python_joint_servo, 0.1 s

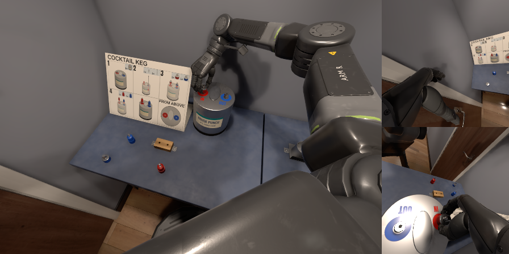R joints 93 43 -107 59 137 -81 -98, 514 -283 217, 0 -1 -100, -26 97 -1, 24, tips 15 27 124, 24 65 125, 6 65 125, -10 42 56, -22 42 51. L joints 9 127 29 99 121 -82 25, 343 354 612, 0 0 -100, -100 0 0, 96, tips 15 12 123, 21 -106 124, 4 -106 125, -13 -107 122, -28 -104 102. Torso joints 381. Base. Head -23 54. Camera 58 -29 663, 53 -23 -81, -40 -92 0
right.servo_j([1.626, 0.751, -1.872, 1.024, 2.392, -1.418, -1.705])
right.gripper.move(0.024)
right.move_thumb(0.015, 0.027, 0.124)
right.move_index(0.024, 0.065, 0.125)
right.move_middle(0.006, 0.065, 0.125)
right.move_ring(-0.010, 0.042, 0.056)
right.move_little(-0.022, 0.042, 0.051)
left.servo_j([0.164, 2.216, 0.505, 1.734, 2.117, -1.423, 0.433])
left.gripper.move(0.096)
left.move_thumb(0.015, 0.012, 0.123)
left.move_index(0.021, -0.106, 0.124)
left.move_middle(0.004, -0.106, 0.125)
left.move_ring(-0.013, -0.107, 0.122)
left.move_little(-0.028, -0.104, 0.102)
torso.move(0.381)
base.move(0.000, 0.000, 0.000)
head.move(-0.408, 0.950)

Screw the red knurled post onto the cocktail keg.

right.servo_j([1.708, 0.928, -1.953, 1.323, 2.341, -1.019, -1.219])
right.gripper.move(0.009)
right.move_thumb(0.016, 0.040, 0.120)
right.move_index(0.023, 0.059, 0.123)
right.move_middle(0.006, 0.058, 0.122)
right.move_little(-0.021, 0.041, 0.051)
left.servo_j([0.162, 2.220, 0.508, 1.725, 2.121, -1.426, 0.429])
torso.move(0.379)
